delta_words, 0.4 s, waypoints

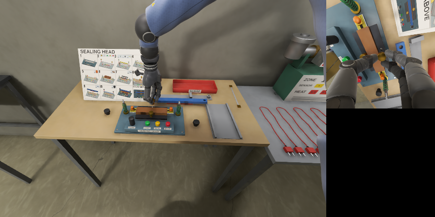R -55 481 575, 0 100 0, 43 0 90, 11, tips 0 -18 176, 15 20 178, -15 12 177. Base. Head -4 43. Camera 574, 0 69 72, 100 0 0

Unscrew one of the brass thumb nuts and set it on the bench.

R right 69 up 34 near 5 cw 39 close 11t500509497i500488496m500496498 B500500500
